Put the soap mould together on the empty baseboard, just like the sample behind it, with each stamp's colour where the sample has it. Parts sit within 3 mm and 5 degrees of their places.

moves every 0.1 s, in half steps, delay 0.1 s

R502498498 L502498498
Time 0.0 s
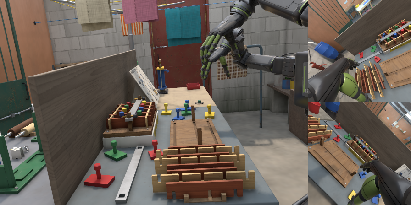C514 R573550551501600500401501489096t515488623i521606624m504606625r487607622l472604602e627538614 L555519460500600500599500510096t515512623i521394624m504394625r487393622l472396602e615504402

hold
Li501500500r500511501l500502501
Li502500500m501500500r500542494l502524507
Lm502500500r502564467l506554496
Li502500500r503552448l507562468
Lr502523455l504538454
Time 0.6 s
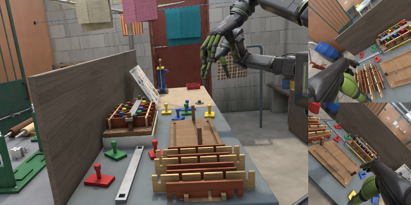C514 R573550551501600500401501489096t515488623i521606624m504606625r487607622l472604602e627538614 L555519460500600500599500510096t515512623i523395624m505394625r488449604l476436606e615504402

Lr501503475l502512463
Ll500499483
Lr500501497
Lr500500498
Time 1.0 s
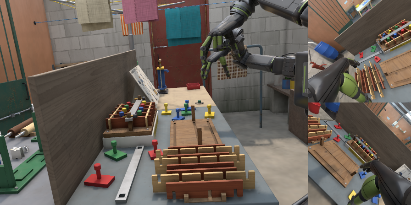C514 R573550551501600500401501489096t515488623i521606624m504606625r487607622l472604602e627538614 L555519460500600500599500510096t515512623i524395624m506394625r490460567l478461561e615504402

Ri501500500r500489501l500498501 Lr500500499
Ri502500500m501500500r500458494l502476507
Rm502500500r502436467l506446496
Rm502500500r503448447l507438468
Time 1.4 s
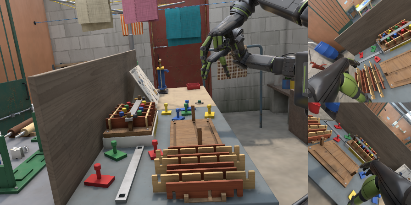C514 R573550551501600500401501489096t515488623i523605624m505606625r488564614l474578609e627538614 L555519460500600500599500510096t515512623i524395624m506394625r490460566l478461560e615504402

Ri501500500r502475456l504462454
Rl502488462
Rl500500484
Rr500501495l501500495
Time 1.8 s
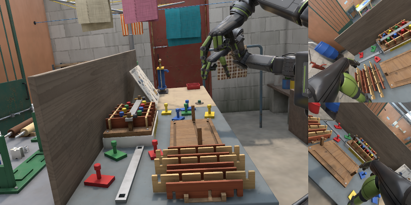C514 R573550551501600500401501489096t515488623i524605624m506606625r490539571l479539562e627538614 L555519460500600500599500510096t515512623i524395624m506394625r490460566l478461560e615504402

B503501495
B512504483
Rl500500499 B524507466
B534509451
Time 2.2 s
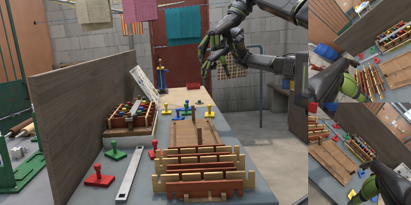C514 R572549556500600499400500496096t515488623i524605624m506606625r490540566l479539560e629538614 L547518466499600500600501503096t515512623i524395624m506394625r490460566l478461560e606504403

B542511440
B547512434
B547512433
B544511437
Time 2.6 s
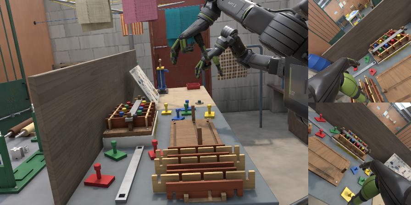C514 R566550567501600499401501513096t515488623i524605624m506606625r490540566l479539560e634538615 L526519483500600500599500486096t515512623i524395624m506394625r490460566l478461560e571504413

B538509445
B529507458
B518505473
B507503489
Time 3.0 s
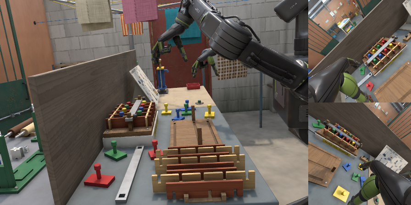C514 R564550577501600499404501526096t515488623i524605624m506606625r490540566l479539560e639538615 L514519499500600500596500473096t515512623i524395624m506394625r490460566l478461560e550504423

hold
hold
hold
hold
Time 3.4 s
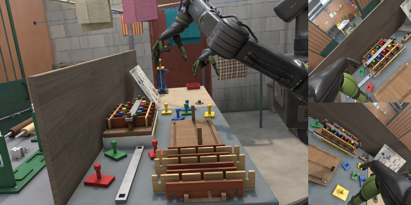C514 R566549577501600499404501527096t515488623i524605624m506606625r490540566l479539560e639538615 L515519499500600500596500473096t515512623i524395624m506394625r490460566l478461560e549504423

hold
hold
hold
hold
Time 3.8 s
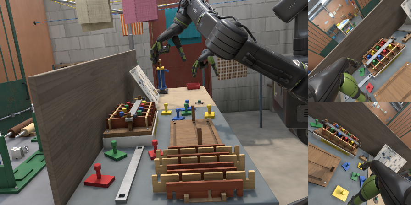C514 R565550577501600499404501527096t515488623i524605624m506606625r490540566l479539560e639538615 L514519499500600500596500473096t515512623i524395624m506394625r490460566l478461560e549504423

hold
R510482506t500506501i500491501m500493500 L504510490500508500500t500494501i500509501m500507500
R523470519t500512501i500485501m500488500 L507520480500514500500t500488501i500515501m500512500
R545472538t500513501i500486501m500488500 L509526472502518500500t500487501i500514500m500512500
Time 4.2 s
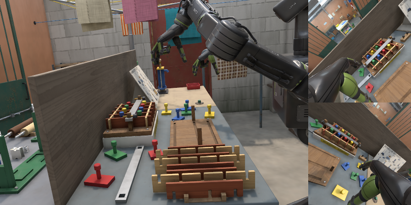C514 R567547579501600499404501527090t515494624i524596626m506600625r490540566l479539560e641538615 L515521497500600500595500468089t515506624i524404626m506400625r490460566l478461560e548506420

R564482556t500513500i500489500m500488500 L511530470502522502500t500487500i500511500m500512500
R579492571t500512500i500489500m500488500 L515538465502528502500t500488500i500512500m500512500
R583498577t500513500i500490500m500488500 L515546461500532500500t500487500i500513500m500512500
R583500577t500513500i500489500m500488500 L516550457500534500500t500487500i500512500m500512500
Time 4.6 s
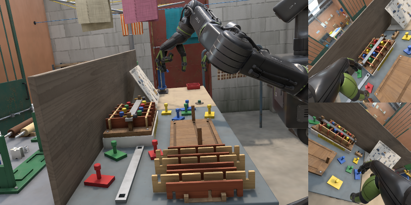C514 R585545597500600499404501527056t515511624i524581626m506583625r490540566l479539560e662541614 L518531489499600501585502447054t515489624i524421625m506417625r490460566l478461560e547515408

R579506573t500511500i500488500m500488500 L514552454502536500500t500489500i500512500m500512500
R566528560t500510500i500488500m500488500 L516552453502536500500t500490500i500512500m500512500
R548550544t500509500i500487500m500488500e583518465 L516554453502536500500t500491500i500512500m500512500
R527550525t500509500i500494500m500488500e557516472 L516554455502538500500t500491500i500506500m500512500e524548433
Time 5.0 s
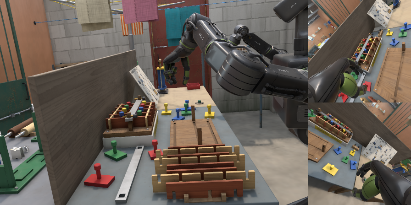C514 R597551608501600499404501527032t515522624i524568626m506570626r490540566l479539560e683544607 L521542481498600502569503428030t515478624i524434626m506430625r490460566l478461560e549527393

R510540508t500509500i500494500m500495500 L514556454502538500500t500491500i500504500m500505500
R500522500t500504500m500496500 L514554452502538500500t500496500m500504500
Rt500504500 L514556452502538500500t500496500
Rt500502499i500497499m500497499 L514554452502536500500t500496499i499503499m500504499l501500499
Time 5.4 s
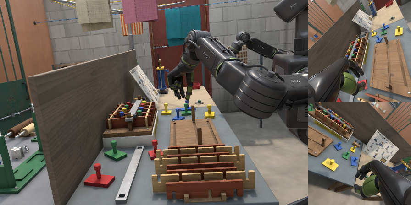C514 R599557609501600499404501527018t515530625i524562626m506563626r490540566l479539560e688546604 L524554471498600504546505411018t515470625i524438626m506437626r490460566l478461560e556536381

R500498498t501508498i499496498m500495498r500501498l500501498 L514556452502536500500t500498500i500501500m500501500
Rt500501500i500501500m501500500r500501500l501500500 L514554454502538500500i500499500
Rm500501501 L514554456502538500500i500499500
Rr500500501l500500501 L514556456502534500500
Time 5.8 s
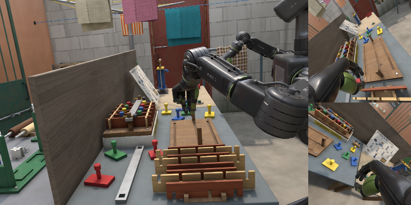C514 R599557609501600499404501527014t515532624i524562625m506561625r490541566l479539559e688546604 L528568460499600506516506402015t515468624i524438625m506438625r490460566l479461559e563544372

L514554458502532500500
L511552464500530500500
L507550472500524500500
L507546478500518500500
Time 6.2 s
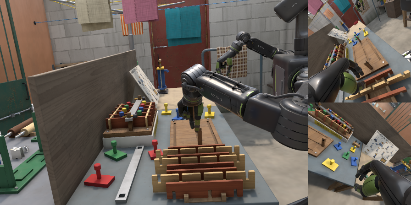C514 R599557609501600499404501527015t515532624i524562626m506562626r490540566l478539560e688545604 L530578454500600507498507400015t515469625i523439625m506438625r490460566l479461559e569548368

L505538484500512500500
L502532490500508500500
L500526494
L500514496500502500500
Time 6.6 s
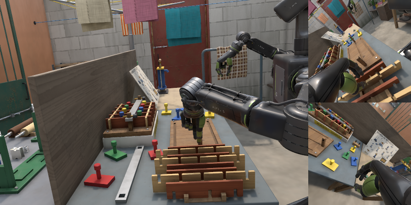C514 R599557609501600499404501527015t515532624i524562626m506562626r490540566l478539560e688545604 L531585452500600507492507401015t515469625i523439625m506438625r490460566l479461559e571550366

hold
L500500500
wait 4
R498498500
hold
hold
R498498498
hold
L498508500
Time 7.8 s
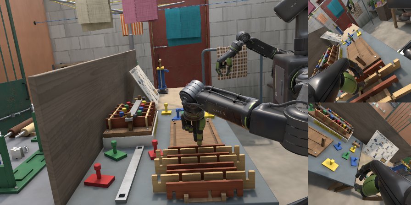C514 R598556609501600499404501527015t515532624i524562626m506562626r490540566l478539560e687545604 L531586451500600507491507401015t515469625i523439625m506438625r490460566l479461559e571550366

R500498500 L494524500502500500500e502500498
L494534500
L496532500
L500526500
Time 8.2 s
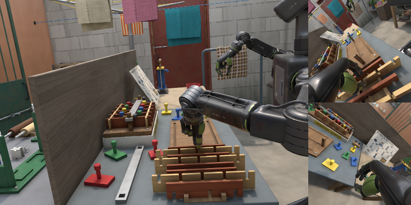C514 R598556609501600499404501527015t515532624i524562626m506562626r490540566l478539560e687545604 L530591452500600508491508401015t515469625i523439625m506438625r490460566l479461559e571551366

hold
hold
hold
hold
hold
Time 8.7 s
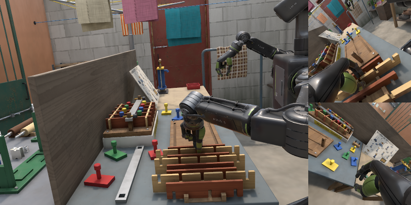C514 R598556609501600499404501527015t515532624i524562626m506562626r490540566l478539560e687545604 L530593452500600508491508401015t515469625i523439625m506438625r490460566l479461559e571551366

L498498500
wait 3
Lt500494500i500504500m500505500
hold
Li500504500m500506500
Lt500495500i500504500m500506500
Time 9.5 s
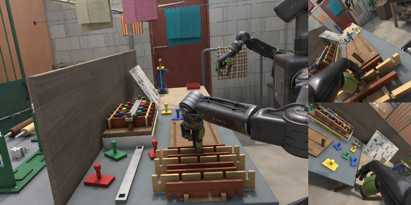C514 R598556609501600499404501527015t515532624i524562626m506562626r490540566l478539560e687545604 L530593452500600508491508401007t515464625i523442625m506442626r490460566l479461559e571551366

Lt500500499i500504500m500501499
Lt500500499i500505500
Lt500493498i500501499m500504498
Lt501486496i499503498m500507498r500500497l500500498
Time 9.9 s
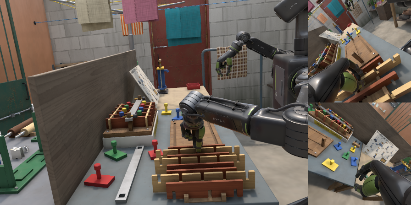C514 R598556609501600499404501527015t515532624i524562626m506562626r490540566l478539560e687545604 L530593452500600508491508401006t515465625i524445626m506444625r490460566l479461559e571551366

Lt502481494i499504497m500508497
Lt502484494i499506497r500500497l501500497
Lt501485495m499508496r500500497
Lm499509496r500500497l501499498
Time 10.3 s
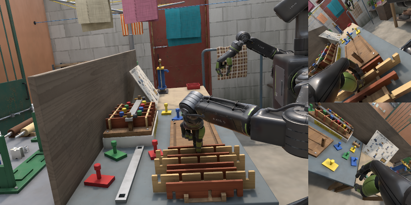C514 R598556609501600499404501527015t515532624i524562626m506562626r490540566l478539560e687545604 L530593452500600508491508401003t515462624i524444625m507445626r490460562l479461556e571551366

L500486500i498506498r500500497l500500498
L498462500
L498432500t502485495r500500497l500500498
L498406500
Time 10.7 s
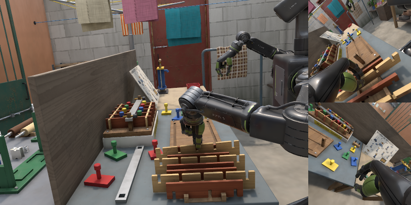C514 R598556609501600499404501527015t515532624i524562626m506562626r490540566l478539560e687545604 L530583452500600508491508401003t516463624i523443625m506445626r490460559l479460554e570550367

L500392506500496500500
L501386514500490498500t501485495r500499498l500499498e477468515
Re500500500 L505410540500472498500e477468519
L509456574498448500500
